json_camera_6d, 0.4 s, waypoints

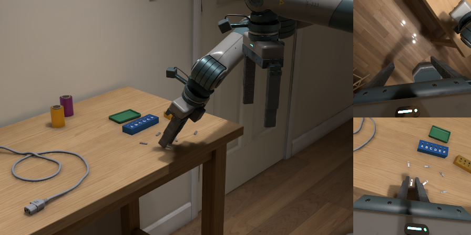R -28 64 1469, -42 68 60, 55 -33 76, 20. L 185 -18 1182, 0 92 39, -21 -39 90, 128. Camera 660, 0 -92 -40
{"right": {"position": [-0.028, 0.064, 1.469], "rotation": [-0.721, -0.650, 0.240, 0.553, -0.332, 0.764], "gripper": 0.020}, "left": {"position": [0.185, -0.018, 1.182], "rotation": [-0.978, 0.087, -0.192, -0.211, -0.385, 0.898], "gripper": 0.128}}

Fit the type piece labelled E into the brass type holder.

{"right": {"position": [-0.028, 0.070, 1.470], "rotation": [-0.724, -0.643, 0.252, 0.559, -0.332, 0.759], "gripper": 0.020}, "left": {"position": [0.186, -0.019, 1.183], "rotation": [-0.978, 0.086, -0.193, -0.211, -0.385, 0.899], "gripper": 0.128}}
